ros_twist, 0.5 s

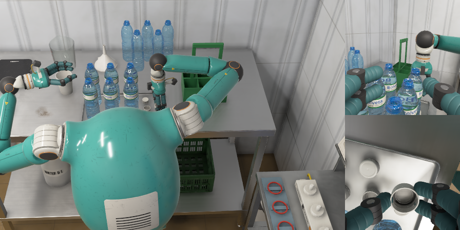R 328 -191 83, 1 0 -100, -99 -14 -1, 23, tips 0 -19 145, 12 21 146, -12 20 146. L 353 152 299, 18 -98 0, -98 -18 1, 44, tips 0 31 145, 12 -30 147, -12 -30 147. Base. Camera -1000 70 1384, 68 -17 -71, -21 -98 3

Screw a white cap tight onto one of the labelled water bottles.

right_twist: {linear: {x: -0.002, y: 0.003, z: 0.232}, angular: {x: 0.00, y: 0.00, z: 0.74}}
right_gripper: {position: 0.008}
right_thumb: {thumb_x: 0.000, thumb_y: 0.000, thumb_z: 0.000}
right_index: {index_x: 0.000, index_y: 0.000, index_z: 0.000}
right_middle: {middle_x: 0.000, middle_y: 0.000, middle_z: 0.000}
left_twist: {linear: {x: 0.000, y: 0.000, z: 0.000}, angular: {x: 0.00, y: 0.00, z: 0.00}}
left_gripper: {position: 0.044}
left_thumb: {thumb_x: 0.000, thumb_y: 0.000, thumb_z: 0.000}
left_index: {index_x: 0.000, index_y: 0.000, index_z: 0.000}
left_middle: {middle_x: 0.000, middle_y: 0.000, middle_z: 0.000}
cmd_vel: {linear: {x: 0.000, y: 0.000}, angular: {z: 0.000}}
